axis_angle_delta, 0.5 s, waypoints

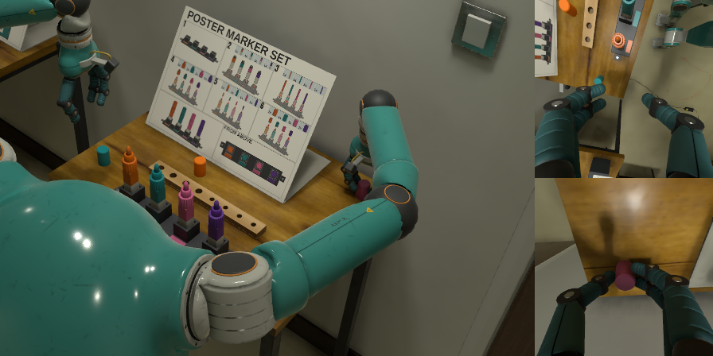R 689 -233 33, 10 0 -99, 17 99 1, 22, tips 0 -20 146, 12 18 147, -12 21 147. L 390 271 236, 1 -1 -100, -100 -5 -1, 50, tips 0 34 145, 12 -33 147, -12 -33 147. Base. Camera -436 -502 1069, 67 30 -67, 47 -88 7

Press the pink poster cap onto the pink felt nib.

right position: 0.0 0.0 0.2; gripper: 0.3; thumb: 0.0 2.1 -0.9; index: 0.0 -1.4 -0.6; middle: 0.0 -1.5 -0.5
left position: 0.0 0.0 0.0; gripper: 5.0; thumb: 0.0 0.0 0.0; index: 0.0 0.0 0.0; middle: 0.0 0.1 0.0
base: 0.0 0.0 0.0
